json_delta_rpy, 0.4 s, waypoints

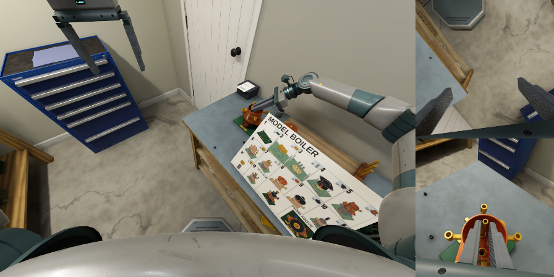R 720 -262 139, 20 68 -71, 96 -28 0, 15. L 567 275 443, 0 0 -100, -16 99 0, 128. Base. Camera 130 -1 660, 59 0 -81, 0 -100 0

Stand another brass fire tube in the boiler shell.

{"right": {"position": {"x": -1.9, "y": -3.3, "z": 18.8}, "rotation": {"roll": -0.5, "pitch": -0.4, "yaw": 0.0}}, "left": {"position": {"x": 0.1, "y": 0.0, "z": -0.1}}}
